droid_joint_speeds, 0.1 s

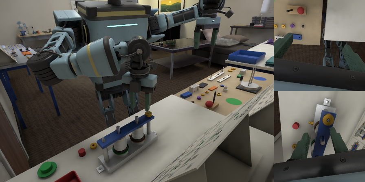R joints 85 28 -71 94 77 -102 117, 480 -131 157, -1 0 -100, 82 57 -1, 45. L joints 125 60 -96 113 107 -99 54, 394 298 313, 0 0 -100, 0 -100 0, 110. Torso joints 504. Base. Camera 900 -379 462, -78 44 -45, 51 86 -4

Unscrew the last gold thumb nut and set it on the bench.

[-0.07, -0.23, 0.05, -0.22, -0.14, 0.02, 1.12, 0.59, 0.01, -0.01, 0.00, 0.00, 0.00, 0.00, 0.01, 0.00, -0.001, 0.000, 0.000, 0.00]
